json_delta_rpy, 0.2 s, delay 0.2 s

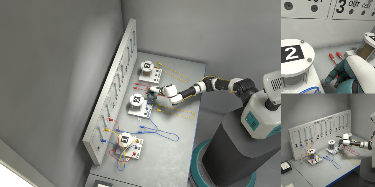R 463 -532 97, 37 3 -93, 14 -99 3, 15, tips 15 25 124, 15 68 126, 7 43 74, -10 40 65, -22 39 59. Base. Camera 907 374 1762, -20 -49 -85, -92 40 -1

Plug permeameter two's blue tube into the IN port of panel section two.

{"arm": {"grip": 0.15}}
